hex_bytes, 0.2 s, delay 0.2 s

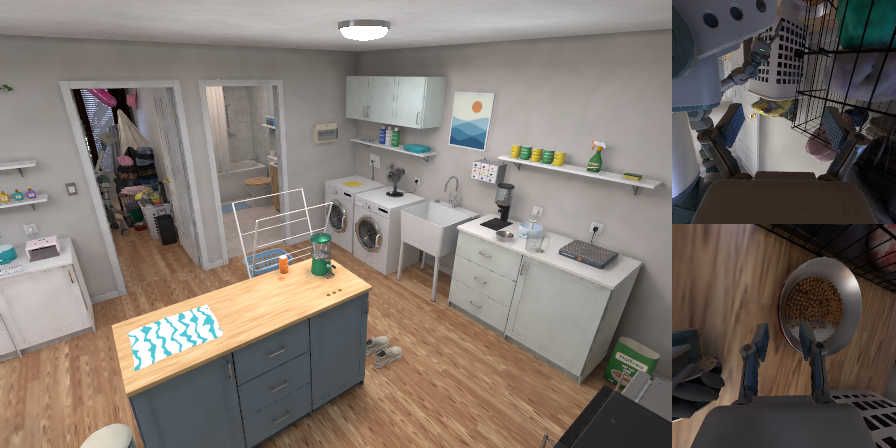R -3010 2036 4770, -14 85 51, 60 -34 73, 40. L -3381 1808 4889, 94 29 -18, 17 5 98, 96. Base. Camera 2173, 0 39 92, 100 0 0

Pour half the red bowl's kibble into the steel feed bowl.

7E77EE9337FF7FF7EE962800800800800800800000800800800
